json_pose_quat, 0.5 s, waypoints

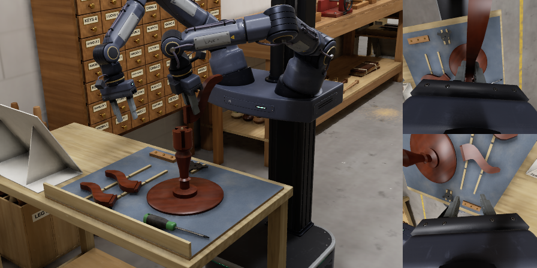R 529 -255 229, -9 23 -97, 35 -90 -25, 48. L 500 14 299, -27 8 -96, 25 97 0, 17. Base. Camera 1725 1027 848, -72 -58 -37, -62 79 -3
{"right": {"position": [0.529, -0.255, 0.229], "rotation": [0.123, -0.975, -0.182, 0.023], "gripper": 0.048}, "left": {"position": [0.500, 0.014, 0.299], "rotation": [0.140, -0.126, -0.982, -0.020], "gripper": 0.017}, "base": [0.000, 0.000, 0.000]}

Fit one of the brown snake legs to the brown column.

{"right": {"position": [0.580, -0.246, 0.108], "rotation": [0.022, -0.891, -0.454, -0.004], "gripper": 0.053}, "left": {"position": [0.501, 0.014, 0.298], "rotation": [0.140, -0.125, -0.982, -0.020], "gripper": 0.000}, "base": [0.000, 0.001, 0.000]}
